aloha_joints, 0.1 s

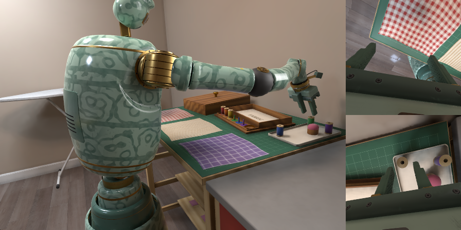R joints 86 32 -62 48 80 -87 53, 740 -381 857, 39 -12 -91, -25 -97 2, 41. L joints 65 79 -37 125 143 -135 94, 397 375 948, 0 0 -100, 0 -100 0, 110. Torso joints 228. Base. Camera -301 -858 1164, 55 79 -26, 80 -59 -8
[1.130, 1.374, -0.652, 2.184, 2.497, -2.352, 1.637, 1.00, 1.503, 0.565, -1.078, 0.844, 1.397, -1.514, 0.918, 0.37, 0.228, 0.000, 0.000, 0.000]

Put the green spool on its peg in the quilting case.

[1.130, 1.374, -0.652, 2.184, 2.497, -2.352, 1.637, 1.00, 1.501, 0.563, -1.079, 0.843, 1.392, -1.507, 0.917, 0.37, 0.228, 0.000, 0.000, 0.000]
